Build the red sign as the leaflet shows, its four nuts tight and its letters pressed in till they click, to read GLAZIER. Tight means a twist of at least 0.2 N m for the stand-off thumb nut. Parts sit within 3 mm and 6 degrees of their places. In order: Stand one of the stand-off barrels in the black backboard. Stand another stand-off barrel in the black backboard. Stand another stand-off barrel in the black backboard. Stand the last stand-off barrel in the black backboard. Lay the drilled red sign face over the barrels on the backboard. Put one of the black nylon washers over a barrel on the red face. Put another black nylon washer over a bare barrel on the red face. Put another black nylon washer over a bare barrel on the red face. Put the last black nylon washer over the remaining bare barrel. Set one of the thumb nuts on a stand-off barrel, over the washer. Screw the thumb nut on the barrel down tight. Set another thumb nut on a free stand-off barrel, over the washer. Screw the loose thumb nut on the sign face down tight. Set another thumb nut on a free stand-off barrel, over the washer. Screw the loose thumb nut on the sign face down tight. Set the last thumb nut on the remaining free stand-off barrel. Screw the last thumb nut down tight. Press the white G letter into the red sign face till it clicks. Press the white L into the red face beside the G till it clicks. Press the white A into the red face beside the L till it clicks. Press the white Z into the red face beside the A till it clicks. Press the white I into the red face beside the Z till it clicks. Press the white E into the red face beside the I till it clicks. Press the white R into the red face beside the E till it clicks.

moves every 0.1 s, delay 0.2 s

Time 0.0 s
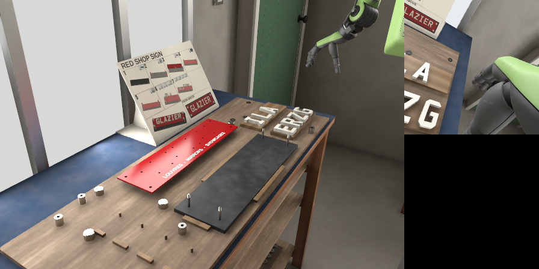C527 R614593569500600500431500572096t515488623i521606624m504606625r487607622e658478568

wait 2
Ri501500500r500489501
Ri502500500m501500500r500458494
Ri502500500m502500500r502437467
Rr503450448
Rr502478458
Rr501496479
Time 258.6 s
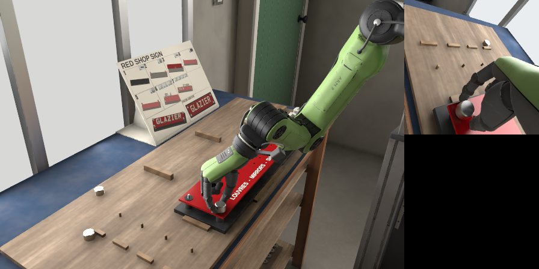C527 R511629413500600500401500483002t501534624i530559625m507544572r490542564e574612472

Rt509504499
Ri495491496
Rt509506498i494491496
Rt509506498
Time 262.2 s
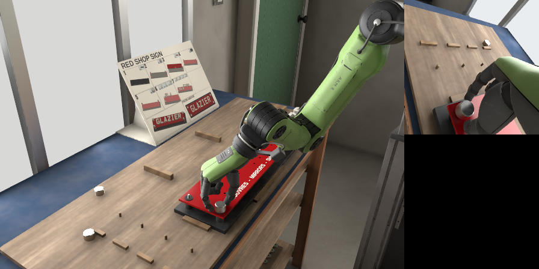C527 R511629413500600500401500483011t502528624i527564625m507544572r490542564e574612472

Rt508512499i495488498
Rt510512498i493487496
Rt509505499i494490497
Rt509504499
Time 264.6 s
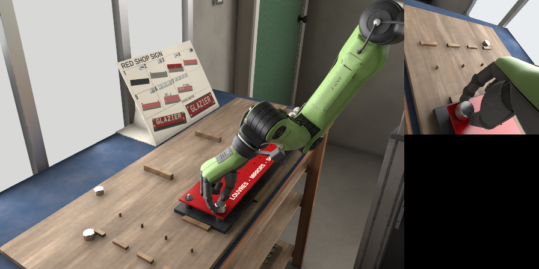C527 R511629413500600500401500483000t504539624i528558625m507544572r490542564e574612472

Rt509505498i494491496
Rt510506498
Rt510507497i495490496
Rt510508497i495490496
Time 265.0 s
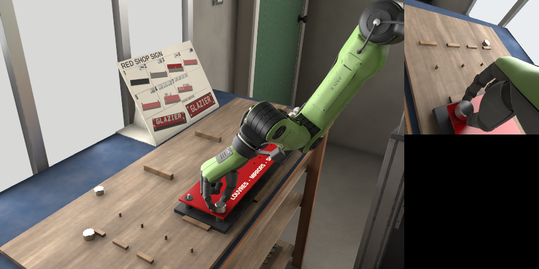C527 R511629413500600500401500483002t507535624i524560625m507544572r490542564e574612472

Rt510509496
Ri498490497
Rt505497500i498503500
Rt504494501i499507501
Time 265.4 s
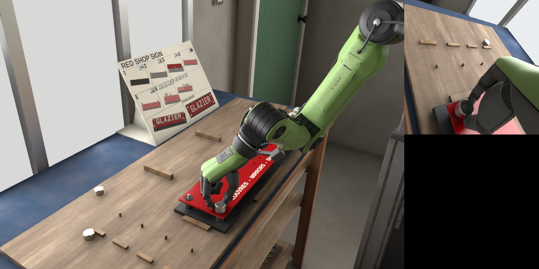C527 R511629413500600500401500483005t511532623i517560625m507544572r490542564e574612472

Rt503494500i499508500
R500500499t498496500i502505500
Rt491500500i508500500
Rt487504500i513496500
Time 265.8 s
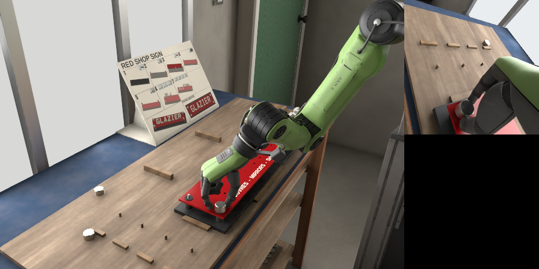C527 R511629413500600500401500483014t515526624i516566625m507544572r490542564e574612472

Rt487507500i512493500
Rt494508500i506493500
Rt503510500i499491499
Rt509513499i494488497
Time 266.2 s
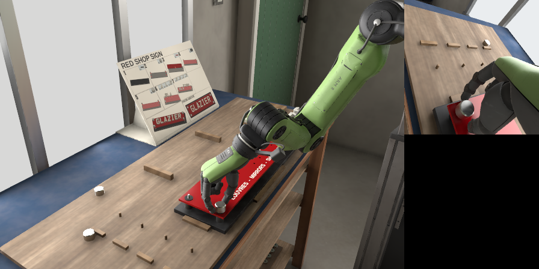C527 R511629413500600500401500483008t500530624i530562625m507544572r490542564e574612472

Rt510512498i493487496
Rt508505500i494490497
Rt509504499
Rt509504499i494491496
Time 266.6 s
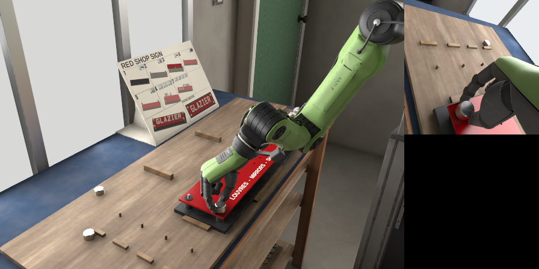C527 R511629413500600500401500483000t504539624i528558626m507544572r490542564e574612472

Rt509506498
Rt510507497i494490495
Rt510508497i495490496
Rt510509496i495490496
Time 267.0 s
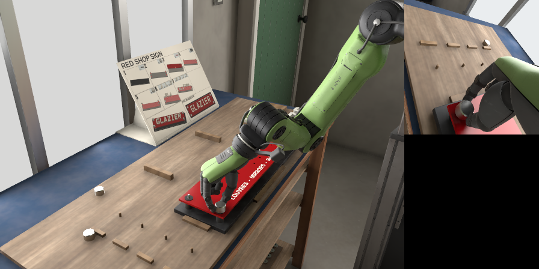C527 R511629413500600500401500483003t508534624i522560626m507544572r490542564e574612472

Rt510510497
Ri499490497
Rt504496500i499505500
Rt503493500i499508500
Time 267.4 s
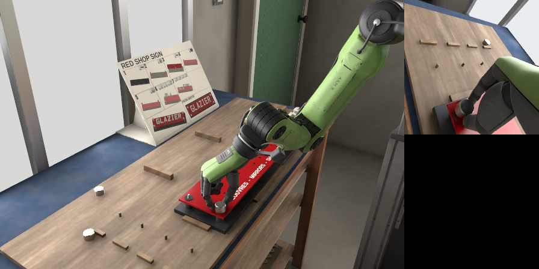C527 R511629413500600500401500483005t513532624i516560625m507544572r490542564e574612472

Rt501494500i501507500
Rt494498500i506503501
Rt488503500i511498501
Rt486506500i513494500
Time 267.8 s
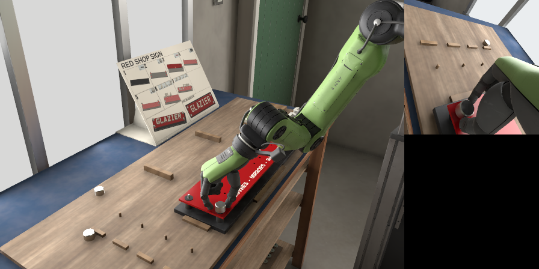C527 R511629413500600500401500483015t513526624i518567625m507544572r490542564e574612472

Rt491507500i509493500
Rt499509500i502491499
Rt506512499i495489497
Rt510512498i493487496
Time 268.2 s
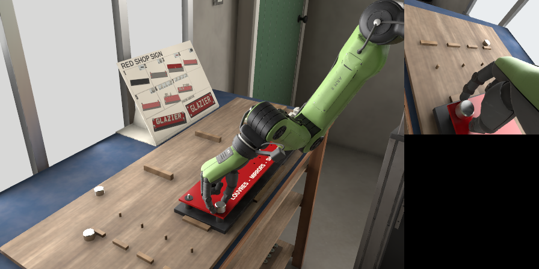C527 R511629413500600500401500483004t500533624i530560626m507544572r490542564e574612472

Rt510506500i494490497
Rt509504500i495491497
Rt509504499i494491496
Rt509505498
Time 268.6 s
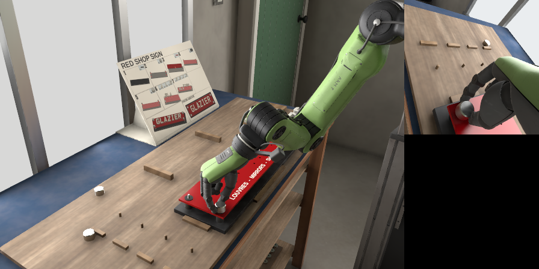C527 R511629413500600500401500483000t505538624i527558626m507544572r490542564e574612472

Rt510506498i494490496
Rt510507497i494490496
Rt511508497
Ri496490496
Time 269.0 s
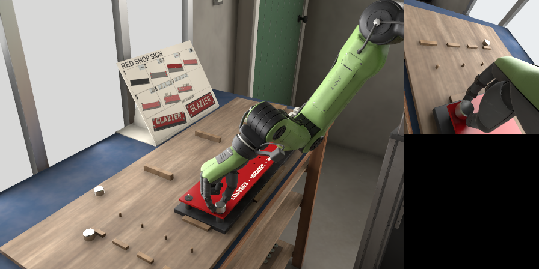C527 R511629413500600500401500483003t508534624i521560625m507544572r490542564e574612472

Rt509510497
Rt504497500i498504500
Rt503494500i499507501
Rt503494500i500508501
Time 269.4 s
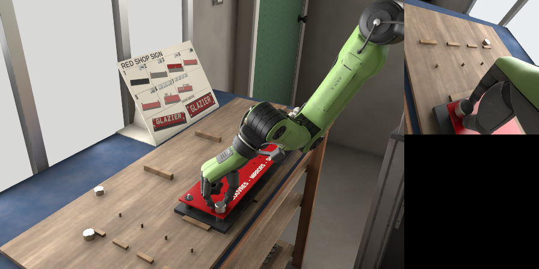C527 R511629413500600500401500483006t512531624i516560625m507544572r490542564e574612472

Rt497496500i504505500
Rt491501500i510500500
Rt486505500i513495500
Rt488507500i511493500
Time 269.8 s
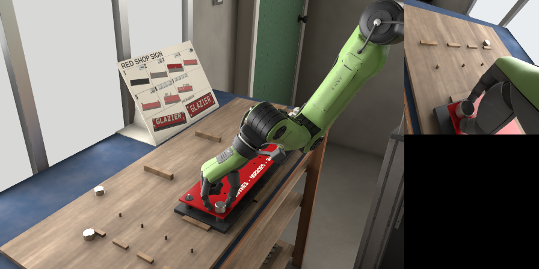C527 R511629413500600500401500483015t510526624i520567625m507544572r490542564e574612472

Rt495508500i504492499
Rt504511499i497490498
Rt510513499i494488497
Rt511508499i494489497
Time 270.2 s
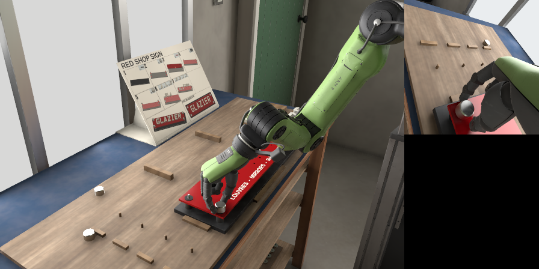C527 R511629413500600500401500483002t501535624i529559625m507544572r490542564e574612472

Ri495491497
Rt509504499i495491497
Rt509505498i494491496
Rt509506498i494491496
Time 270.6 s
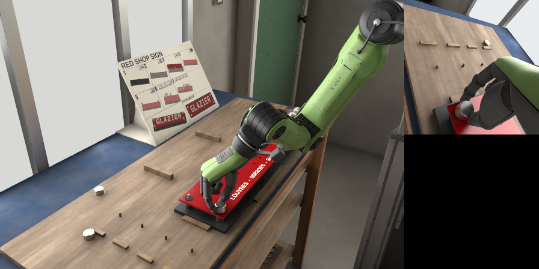C527 R511629413500600500401500483000t506537624i527559626m507544572r490542564e574612472

Rt510507497i494490495
Rt510508497i495490496
Rt510509497
Ri498490497
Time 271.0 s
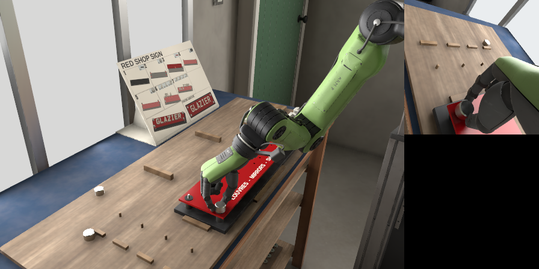C527 R511629413500600500401500483004t509533624i520560625m507544572r490542564e574612472

Rt505497500i497503500
Rt504495500i498506500
Rt503494500i499507500
Rt500496500i502505500
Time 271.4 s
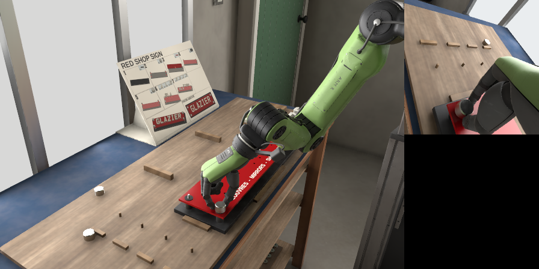C527 R511629413500600500401500483008t512530624i516561625m507544572r490542564e574612472

Rt493499500i507501500
Rt488503500i512497500
Rt486507500i512494500
Rt492508500i508493500
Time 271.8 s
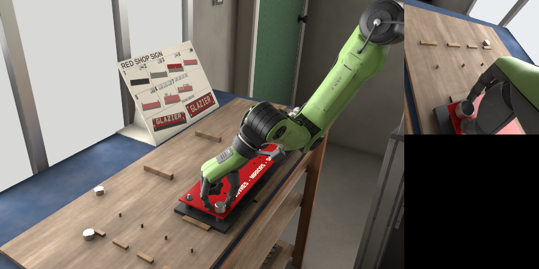C527 R511629413500600500401500483014t508526624i523566625m507544572r490542564e574612472

Rt500510499i500491499
Rt508512499i495488498
Rt510512498i493487496
Rt509505500i494490497
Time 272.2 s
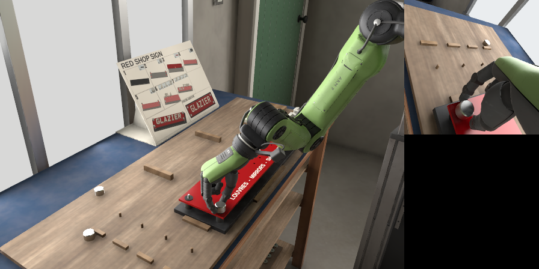C527 R511629413500600500401500483000t503537624i529558625m507544572r490542564e574612472

Rt509504500
Rt509504499i494491496
Rt510505498i494491496
Rt510506498i494491496
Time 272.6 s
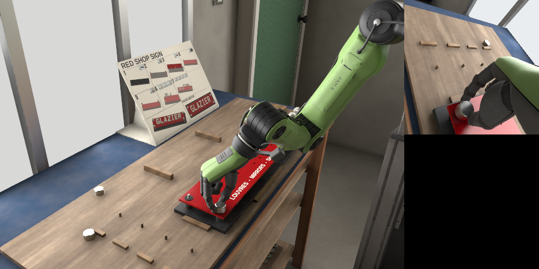C527 R511629413500600500401500483000t505537624i526559626m507544572r490542564e574612472

Rt510507497i495490496
Rt510509497i496490496
Rt510510496i497490496
hold
